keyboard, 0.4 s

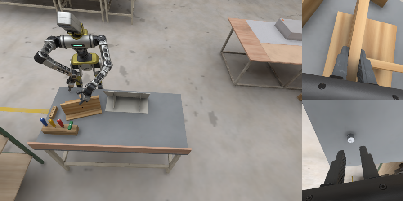R -693 1381 1141, -41 91 -9, 20 0 -98, 26. L -509 1280 906, -57 80 -20, -32 1 95, 16. Base. Camera 1437, 8 79 60, 100 -10 0

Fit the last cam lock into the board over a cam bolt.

R> a5 f27 s2 e1 L> x15
